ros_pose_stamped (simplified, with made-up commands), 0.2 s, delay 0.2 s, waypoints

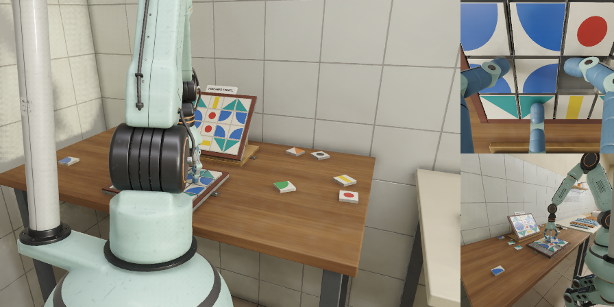R 315 145 35, 0 0 -100, 50 86 0, 66, tips 0 -42 147, 35 21 147, -35 21 147. Base. Camera -494 -351 471, 85 38 -37, 40 -92 -1
pose: {position: {x: 0.3154, y: 0.1449, z: 0.0346}, orientation: {x: 0.261, y: 0.965, z: -0.001, w: 0.002}}
gripper: {position: 0.0665}
thumb: {thumb_x: 0.0000, thumb_y: -0.0416, thumb_z: 0.1470}
index: {index_x: 0.0355, index_y: 0.0206, index_z: 0.1469}
middle: {middle_x: -0.0354, middle_y: 0.0208, middle_z: 0.1469}
base: {forward: 0.0000, left: 0.0000, turn_left: 0.000}

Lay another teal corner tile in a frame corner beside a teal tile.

pose: {position: {x: 0.3307, y: 0.1857, z: 0.0510}, orientation: {x: 0.265, y: 0.964, z: 0.002, w: 0.004}}
gripper: {position: 0.0672}
thumb: {thumb_x: 0.0000, thumb_y: -0.0422, thumb_z: 0.1470}
index: {index_x: 0.0365, index_y: 0.0214, index_z: 0.1469}
middle: {middle_x: -0.0356, middle_y: 0.0210, middle_z: 0.1468}
base: {forward: -0.0007, left: -0.0001, turn_left: 0.000}
